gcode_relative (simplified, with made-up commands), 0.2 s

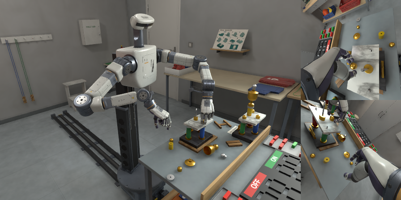R 401 -299 202, 0 0 -100, 96 26 0, 32, tips 15 14 125, 15 79 126, 7 44 74, -10 40 66, -21 39 59. L 561 -52 173, -8 20 -98, -34 92 21, 32, tips 15 -24 124, 24 -70 125, 7 -71 125, -10 -40 66, -21 -39 59. Base. Camera 870 -1145 775, -50 78 -38, 85 53 -3

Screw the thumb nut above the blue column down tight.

T2 G91 G1 X-0.3 Y0.5 Z-0.2 A0.1 B-0.1 C19.5 S31.8
